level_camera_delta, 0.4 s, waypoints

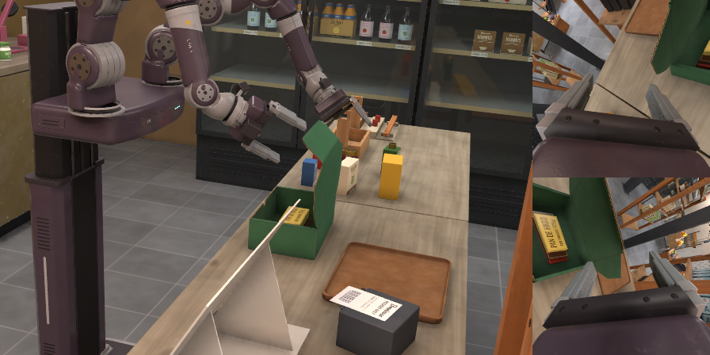R 71 402 1432, 86 47 18, 51 -83 -25, 94. L 267 465 1776, 54 58 -61, -77 63 -9, 94. Base. Camera 1510, 2 32 95, 100 -6 0

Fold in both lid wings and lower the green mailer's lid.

R560567366530512521500 L501501499500500500500 B500500500
